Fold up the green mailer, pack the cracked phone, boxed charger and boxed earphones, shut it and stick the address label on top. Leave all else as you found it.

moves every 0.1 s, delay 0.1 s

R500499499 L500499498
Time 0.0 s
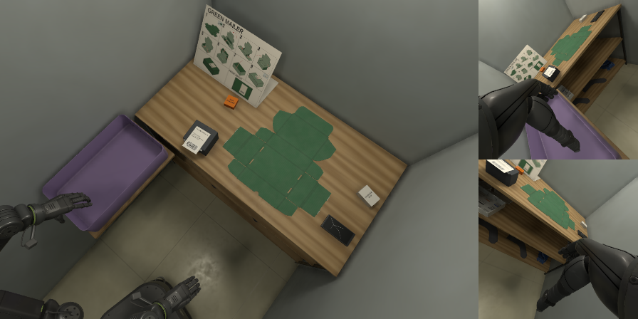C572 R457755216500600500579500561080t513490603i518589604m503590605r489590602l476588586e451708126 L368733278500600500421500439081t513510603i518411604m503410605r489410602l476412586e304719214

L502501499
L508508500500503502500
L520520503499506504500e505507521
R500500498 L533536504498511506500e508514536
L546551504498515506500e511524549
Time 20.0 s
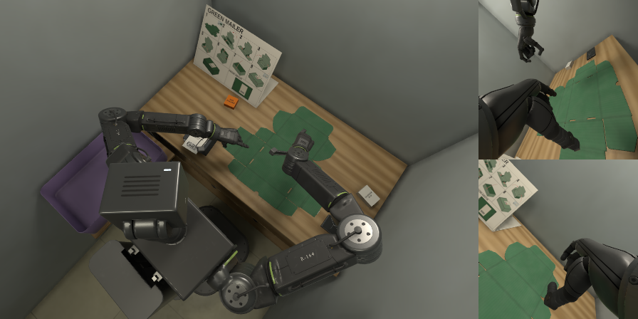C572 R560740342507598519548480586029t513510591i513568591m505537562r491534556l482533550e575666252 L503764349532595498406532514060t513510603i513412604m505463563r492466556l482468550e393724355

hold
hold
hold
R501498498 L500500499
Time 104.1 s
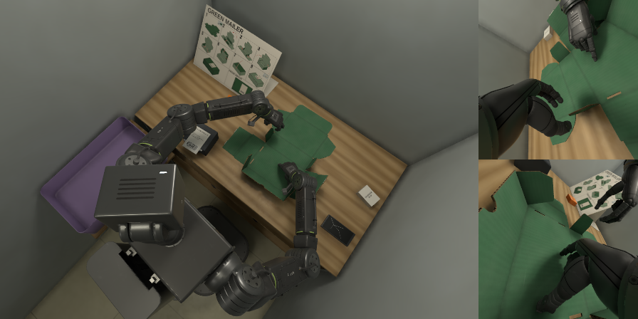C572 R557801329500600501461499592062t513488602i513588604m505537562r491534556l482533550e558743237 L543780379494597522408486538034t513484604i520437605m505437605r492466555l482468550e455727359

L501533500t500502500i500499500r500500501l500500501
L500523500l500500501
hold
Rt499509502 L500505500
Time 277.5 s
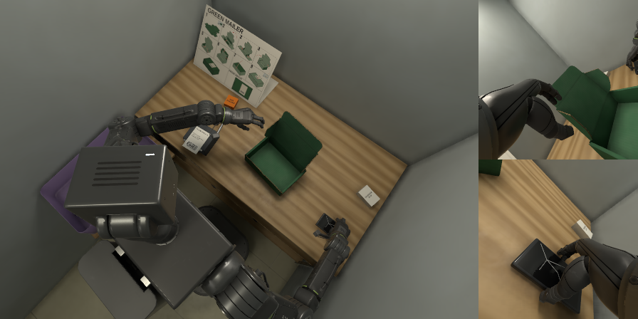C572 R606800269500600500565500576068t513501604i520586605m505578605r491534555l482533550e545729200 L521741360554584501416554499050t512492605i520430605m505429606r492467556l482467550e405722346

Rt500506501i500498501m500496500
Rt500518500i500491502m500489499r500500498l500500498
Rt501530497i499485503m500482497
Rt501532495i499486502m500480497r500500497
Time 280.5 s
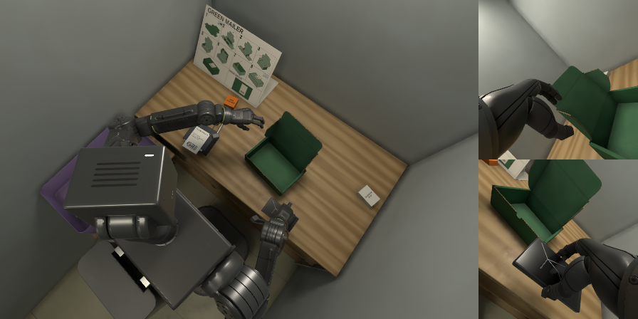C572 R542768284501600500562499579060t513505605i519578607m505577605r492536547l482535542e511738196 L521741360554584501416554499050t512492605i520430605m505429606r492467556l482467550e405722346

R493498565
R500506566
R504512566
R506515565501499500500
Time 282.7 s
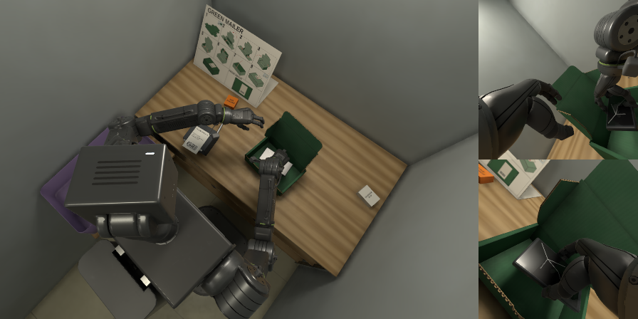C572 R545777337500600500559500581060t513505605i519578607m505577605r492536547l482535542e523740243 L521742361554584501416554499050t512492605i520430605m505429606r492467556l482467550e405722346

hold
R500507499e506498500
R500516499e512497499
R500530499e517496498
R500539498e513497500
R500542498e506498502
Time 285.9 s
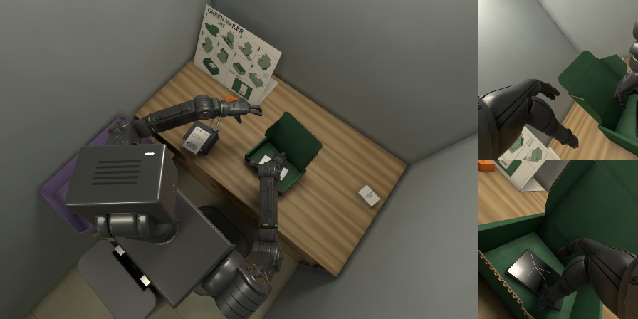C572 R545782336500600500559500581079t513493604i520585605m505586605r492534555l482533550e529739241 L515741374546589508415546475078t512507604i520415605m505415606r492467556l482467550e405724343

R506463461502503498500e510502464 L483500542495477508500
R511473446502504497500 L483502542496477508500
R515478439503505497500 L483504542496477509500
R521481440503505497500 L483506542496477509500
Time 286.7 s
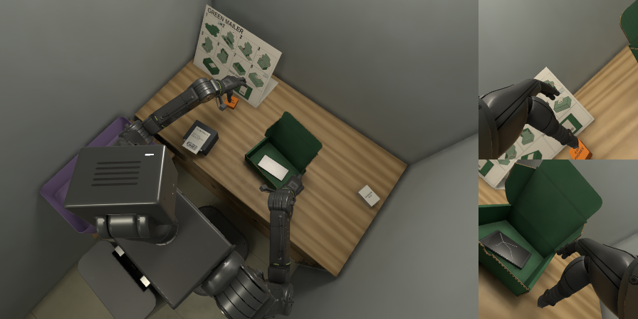C572 R560765304507599508566490574079t513493604i520585605m505586605r492534555l482533550e536736208 L503747404522597514434525430079t512507604i520415605m505415606r492467556l482467550e415727344

R555483465502505497500e525477468 L483515543496477509500
R556484472503505497500e524478476 L485514539496479508500
R558485480503505497500e523480485 L487512533497482507500
R560487489503505497500 L490509523498487505500
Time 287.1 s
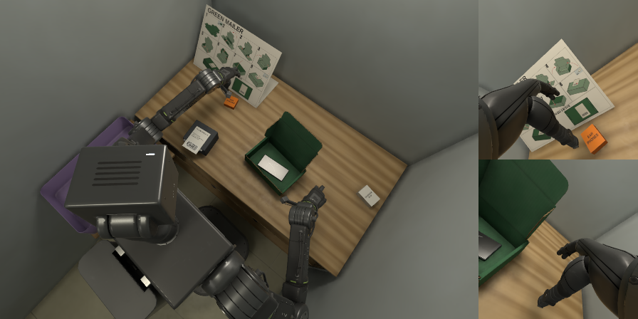C572 R579760294511599510570485570079t513493604i520585605m505586605r492534555l482533550e545728199 L498752418509599513451516414079t512507604i520415605m505415606r492467556l482467550e423726347

R562489497502504497500 L494504513
R564491503502504497500
R565492508502504497500
R565493510502504498500
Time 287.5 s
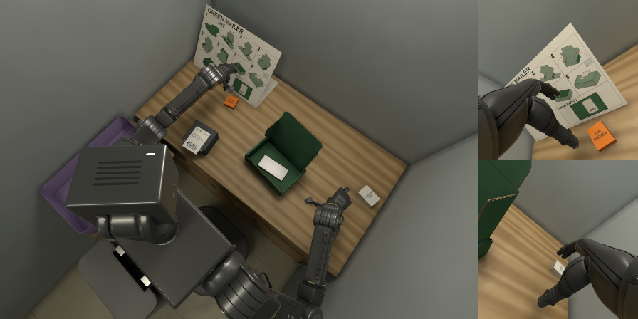C572 R601756294514598512573481566079t513493604i520585605m505586605r492534555l482533550e553724202 L496753422506599512456514411079t512507604i520415605m505415606r492467556l482467550e426726348

R565493511502503498500
R565493511503503497500
R565493511503503497500
R565493511503504497500
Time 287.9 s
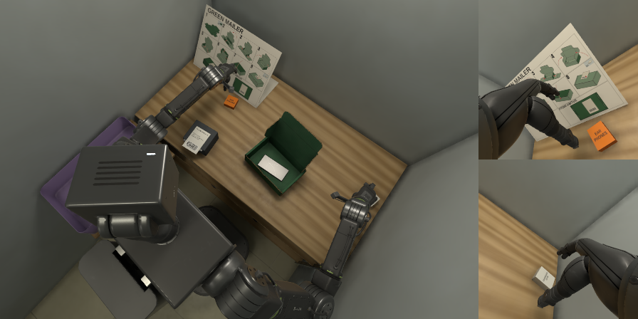C572 R624754298517598514575478563079t513493604i520585605m505586605r492534555l482533550e560720213 L496753422506599513456514411079t512507604i520415605m505415606r492467556l482467550e426726348

R564493511502504497500
R556493511502503497500
R543494508
R528496505501501498500
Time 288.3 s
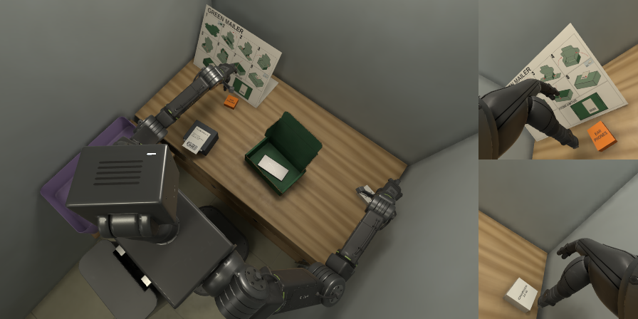C572 R645752302519597516576475560079t513493604i520585605m505586605r492534555l482533550e567714226 L496753422506599513456514411079t512507604i520415605m505415606r492467556l482467550e426726348

hold
R504499501
R500499500500501499500
hold
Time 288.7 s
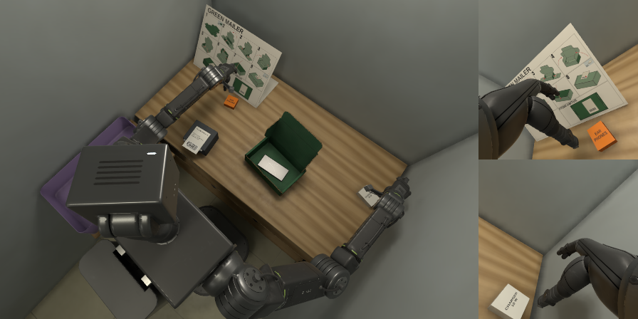C572 R648752303520597516577474559079t513493604i520585605m505586605r492534555l482533550e568712229 L496753422506599513456514411079t512507604i520415605m505415606r492467556l482467550e425726348

hold
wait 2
R498499499
L499499498
L499498498
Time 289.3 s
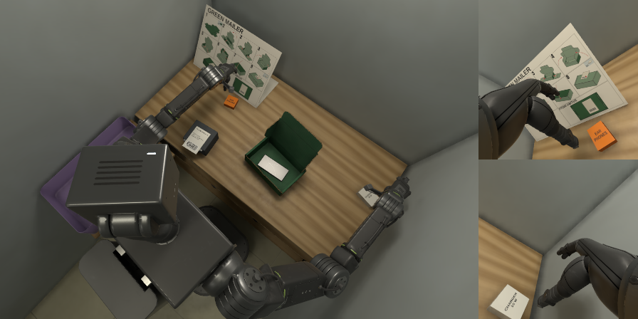C572 R648752303521597516577474559079t513493604i520585605m505586605r492534555l482533550e568713229 L496753422506599513456514411079t512507604i520415605m505415606r492467556l482467550e425726348

hold
hold
L499499499
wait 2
R499500499 L499501499
R499505499e501504502 L499505499e503507500
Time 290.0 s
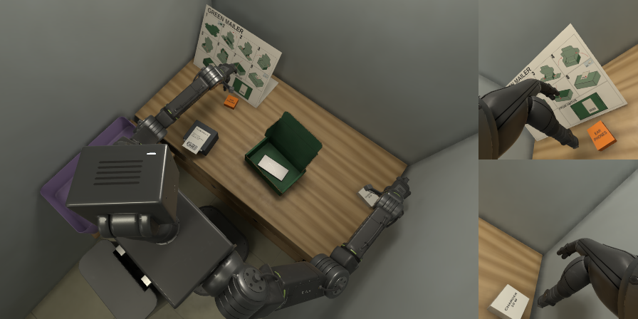C572 R648752303521597516577474559079t513493604i520585605m505586605r492534555l482533550e568713229 L496753421506599513456514411079t512507604i520415605m505415606r492467556l482467550e425726348

R499513499e501512502 L499513499e503515500
R499521499e501520502 L499522499e503522500
R499528500e500525503 L499529499e502526499
R499530500e500526504 L499530499e502527500
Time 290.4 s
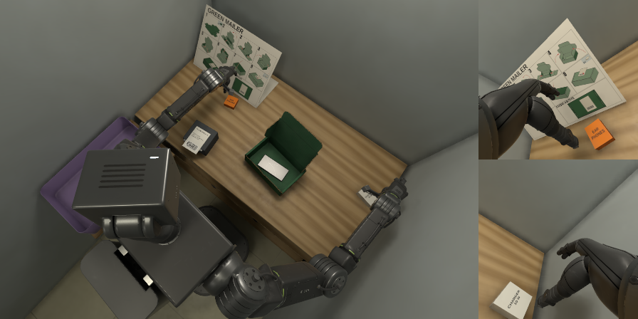C572 R648759303521597516577474559079t513493604i520585605m505586605r492534555l482533550e568718229 L496760421506599513456514411079t512507604i520415605m505415606r492467556l482467550e426732347

R499530500e500527504 L499529499e502527500
R499527499e500526503 L499527499e502526501
R499525499e500526502 L499525499e502526501
R499525499e500526502 L499525500e502526501
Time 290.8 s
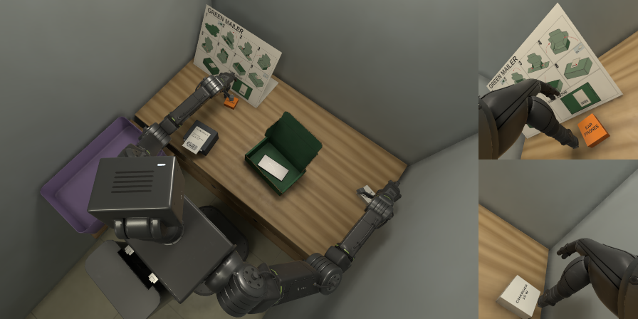C572 R648769303521597516577474559079t513493604i520585605m505586605r492534555l482533550e568728230 L496770421506599512456514411079t512507604i520415605m505415606r492467556l482467550e426742347

R499525499e500526502 L499526500e502526501
R499525499e500526502 L499525500e502526501
R499525499e500526502 L500526499e502526501
R499524499e501526502 L499523499e502526501
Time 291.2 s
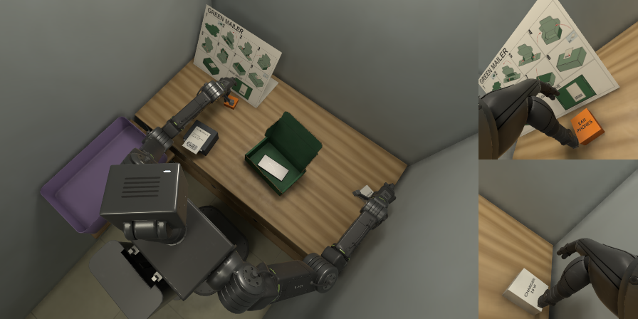C572 R648778303521597516577474559079t513493604i520585605m505586605r492534555l482533550e568737230 L496779421506599513456514411079t512507604i520415605m505415606r492467556l482467550e426751347

R499518499e501524500 L499518499e502524502
R499510499 L499510499e502515502
Le502507502
hold
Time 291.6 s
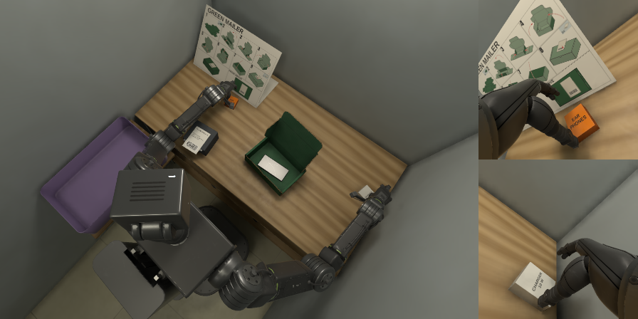C572 R648783303521597516577474559079t513493604i520585605m505586605r492534555l482533550e568743229 L496783421506599513456514411079t512507604i520415605m505415606r492467556l482467550e426757347

hold
hold
R499508501497499503500
R499517503495499506500
R499527503494499508500
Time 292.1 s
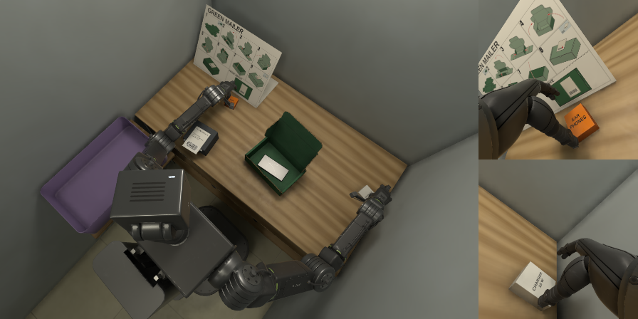C572 R648784303519597514577476559079t513493604i520585605m505586605r492534555l482533550e569742231 L496783421506599513456514411079t512507604i520415605m505415606r492467556l482467550e426757347

R499533503495499507500
R499531501496500505500
R499526500498500502500
R498516499
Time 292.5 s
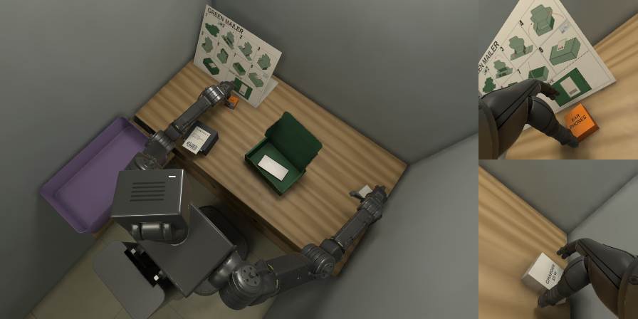C572 R648795304511599509578486561079t513493604i520585605m505586605r492534555l482533550e568740239 L496784421506599513456514411079t512507604i520415605m505415606r492467556l482467550e426757347

hold
hold
R499500499t500504500i500497500m500497500
Rt500506500i500495500m500494500
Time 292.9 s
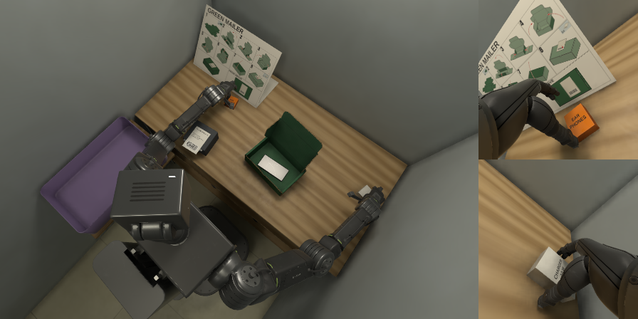C572 R648798304511599509578486561079t513493604i520585605m505586605r492534555l482533550e568741241 L496784421506599513456514411079t512507604i520415605m505415606r492467556l482467550e426757347

Rt500506500i500495500
Rt500506500i500496500m500494500
Rt500506500i500495500m500494500
Rt500507500m500495500
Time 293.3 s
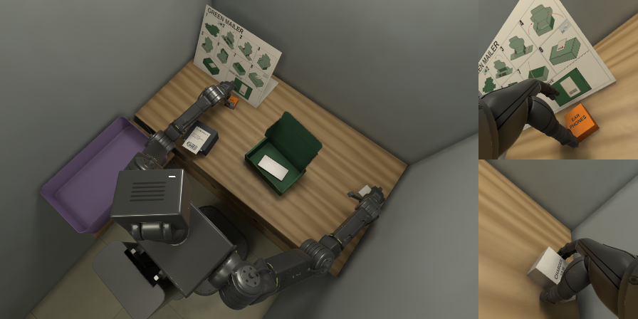C572 R648798304511599509578486561065t513501604i520579605m505578605r492534555l482533550e568740241 L496784421506599513456514411079t512507604i520415605m505415606r492467556l482467550e426757347

Rt500506500i500495500m500495500
Rt500506500i500495500m500495500
Rt500505500i500495500m500495500
Rt499500500i500495500m500500501
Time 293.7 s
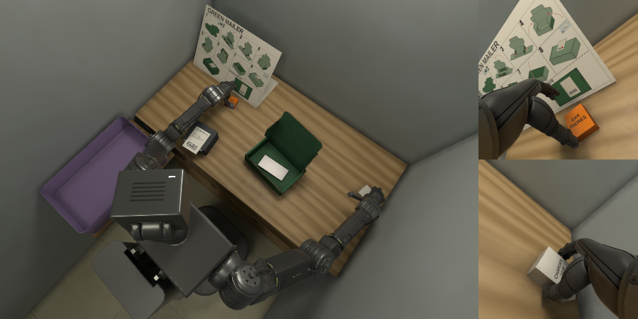C572 R648798304511599509578486561053t513507604i520573605m505573605r492534555l482533550e568740241 L496784421506599513456514411079t512507604i520415605m505415606r492467556l482467550e426757347

Rt500509500i500497500m500497500
Rt501519498i499493500m500492499r500500498l500500498
Rt502527496i499489500m500488498l501500498
Rr500500497
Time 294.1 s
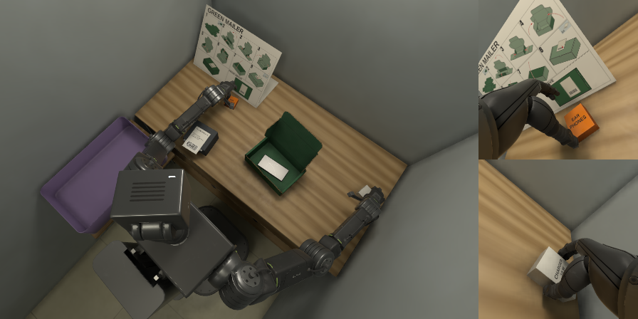C572 R648798304511599509578486561050t513509604i520572606m505572605r492534553l482533548e568740241 L496784421506599513456514411079t512507604i520415605m505415606r492467556l482467550e426757347

Ri499487499m500486498l501500498
Rt502525495r500500498
Rm499487497r500500498l500500498
hold
Rr500500498l500500498
hold
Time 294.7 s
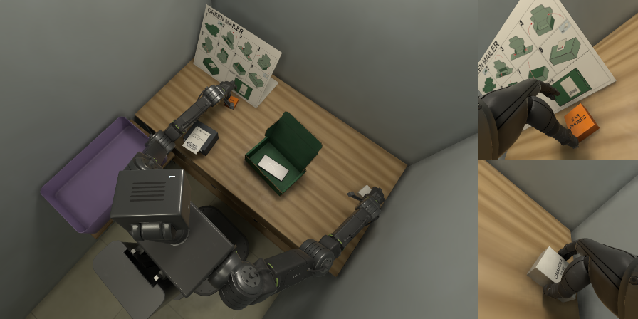C572 R648798304511599509578486561050t513509605i519572606m505572605r492533550l482533545e568740241 L496784421506599513456514411079t512507604i520415605m505415606r492467556l482467550e426757347

R498499500r500500498l500501498
R497499500
hold
Rr499501499l500501499
hold
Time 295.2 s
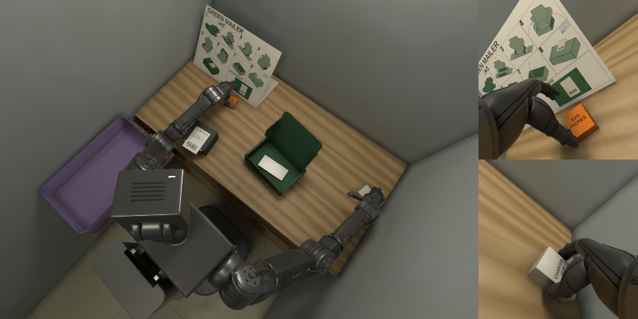C572 R648798304511599508578486561050t513509604i519572606m505572605r492534548l482535543e568741240 L496784421506599513456514411079t512507604i520415605m505415606r492467556l482467550e426757347

hold
R499490500
R498480499r500501499
R497468499
R493463498500499500500
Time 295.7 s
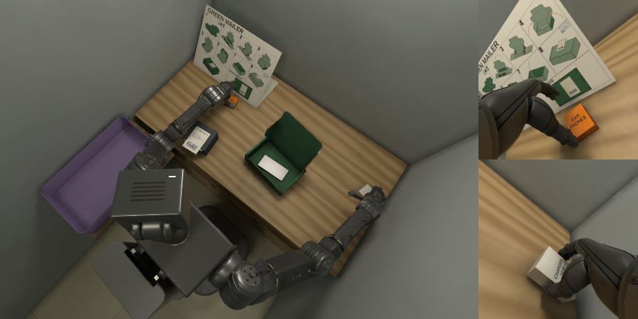C572 R648793304511599508578486561050t513509605i519572606m505572605r491535547l482535543e569741238 L496784421506599512456514411079t512507604i520415605m505415606r492467556l482467550e426757347

R478468495500497500500
R461478492500496500500
R445487489500494500500
R436492489500493500500
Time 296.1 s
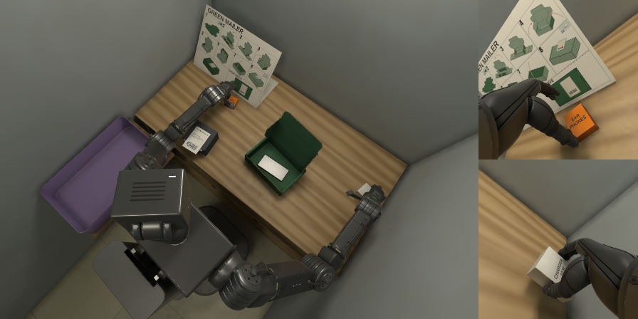C572 R637784302511599509575486564050t513509605i519572606m505572605r492535547l482535543e567745225 L496784421506599512456514411079t512507604i520415605m505415606r492467556l482467550e426757347

R431494490500492501500
R429494491500492501500e486508459
R429492493500492501500
R429491495500491501500
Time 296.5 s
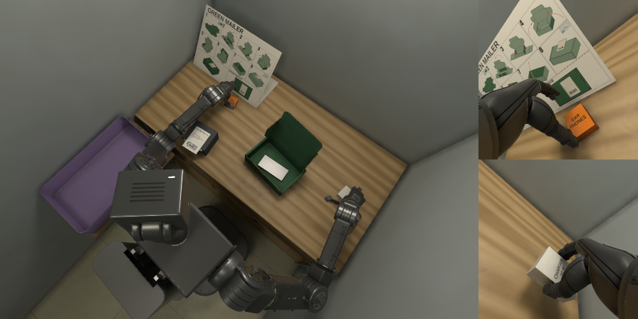C572 R614782299511599510569485570050t513509605i519572606m505572605r492535547l482535543e562749210 L496784421506599512456514411079t512507604i520415605m505415606r492467556l482467550e426757347

R429490498500491502500
R430489499500491502500t500525495m500488498r500501500
R430487502500491501500
R430486505500491501500
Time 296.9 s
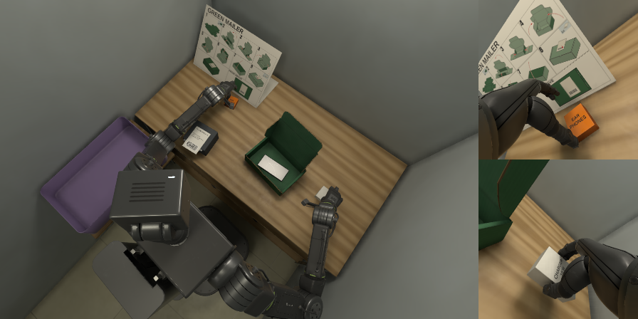C572 R590778299510599511562485577050t512509604i519572606m505572605r492536547l482535543e557751203 L496784421506599512456514411079t512507604i520415605m505415606r492467556l482467550e426757347

R431486509500491501500
R431486512500490501500
R433486517500489501500
R435487524500488501500e494515531
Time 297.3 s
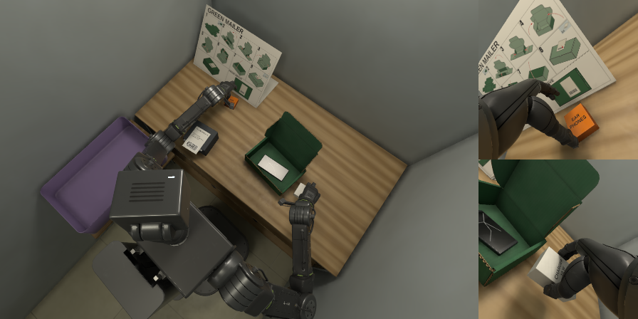C572 R567774303508599512553486583050t512509604i519572606m505572605r492536547l482535543e554755205 L496784421506599513456514411079t512507604i520415605m505415606r492467556l482467550e426757347

R442490534500487501500e502509542
R451494543500487501500e510501549
R468501552500486500500e513494552
R484507556500487500500e509494550
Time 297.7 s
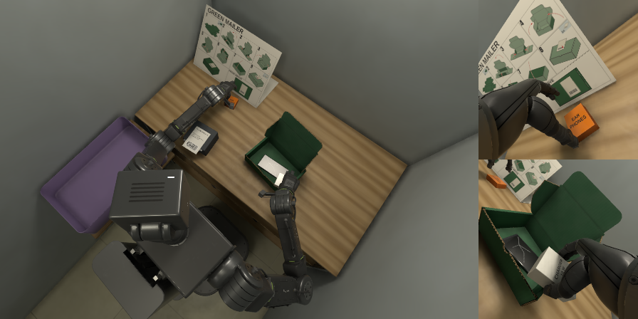C572 R550772316506599513540486590050t512509604i519572606m505572605r492536547l482535543e555757220 L496784421506599513456514411079t512507604i520415605m505415606r492467556l482467550e426757347

R496510548500489500500
R502508535501492501500t503525495
R503505519
R502502508
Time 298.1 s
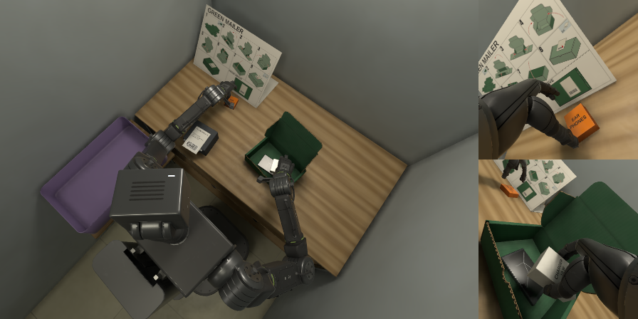C572 R549775330504599513531486594050t512509604i519572606m505572605r492536547l482535543e556756231 L496784421506599512456514411079t512507604i520415605m505415606r492467556l482467550e426757347

hold
R500499500
hold
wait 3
R501500499
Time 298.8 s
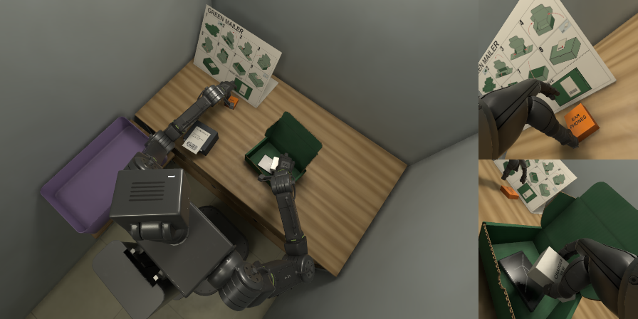C572 R549775331504599514530486594050t513509604i519572606m505572605r492536547l482535543e556756232 L496784421506599512456514411079t512507604i520415605m505415606r492467556l482467550e426757347

hold
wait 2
R500505499
R500513499
R500526499
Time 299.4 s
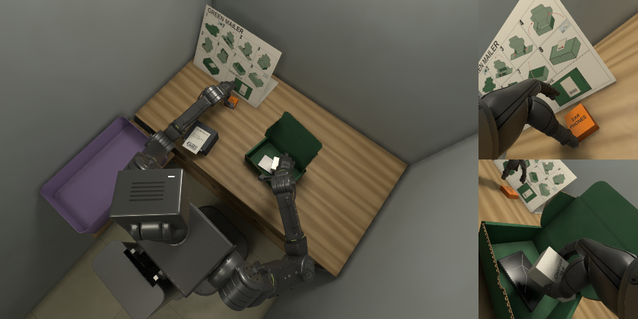C572 R550776331504599514530486594050t513509604i519572606m505572605r492536547l482535543e556756231 L496784421506599512456514411079t512507604i520415605m505415606r492467556l482467550e426757347

R500536499
R500537499
R499532499
R499525499
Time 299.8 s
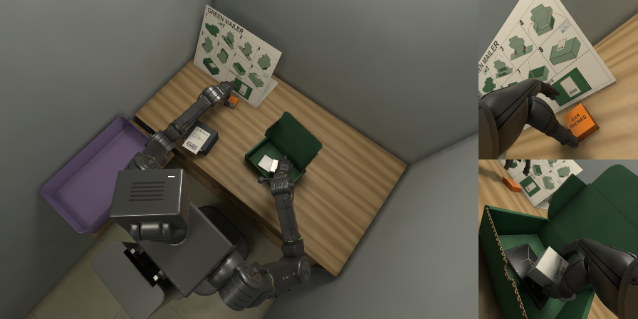C572 R550788331504599513530486594050t513509604i519572606m505572605r492536547l482535543e553759229 L496784421506599512456514411079t512507604i520415605m505415606r492467556l482467550e426757347

R499519499t500519497i500490499m500491499
R500512499t500507500i500497500m500497500
Rt500499500i500501500m500501500
Rt500499500i500501500m500501500
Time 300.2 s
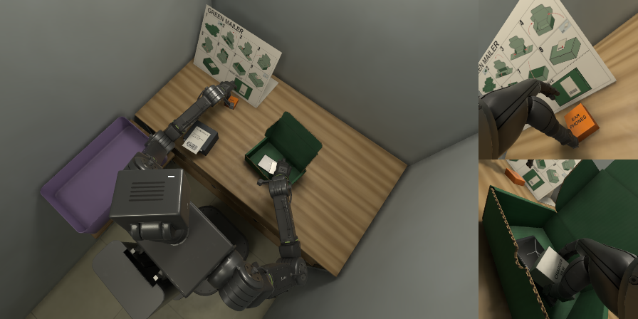C572 R550794331504599513530486594051t512508605i520572605m505572606r492536547l482535543e551760228 L496784421506599512456514411079t512507604i520415605m505415606r492467556l482467550e426757347

Rt500499500i500502500m500502500
Rt500498500i500502500m500502500
Rt500494500i500506500m500505500r500499501l500500501
Rt500490500i500509500m500508500r500499504l501498502
